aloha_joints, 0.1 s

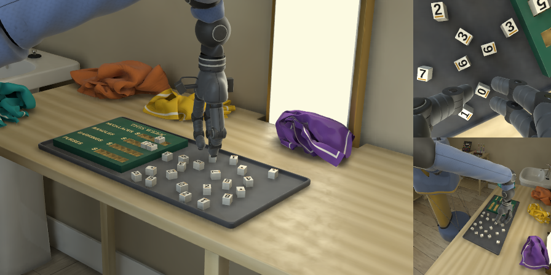R joints -37 121 22 112 -64 15 98, 641 -548 50, 0 0 -100, 83 56 0, 24, tips 0 -24 177, 15 22 178, -15 22 178. Torso joints 578. Base. Camera -769 -947 629, 90 26 -36, 29 -96 2
[-0.646, 2.111, 0.388, 1.956, -1.112, 0.266, 1.705, 0.15, 0.000, -0.024, 0.177, 0.015, 0.022, 0.178, -0.015, 0.022, 0.178, 0.578, 0.000, 0.000, 0.000]

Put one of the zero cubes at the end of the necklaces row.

[-0.653, 2.108, 0.387, 1.961, -1.103, 0.247, 1.710, 0.17, 0.000, -0.025, 0.177, 0.015, 0.023, 0.178, -0.015, 0.023, 0.178, 0.578, 0.000, 0.000, 0.000]
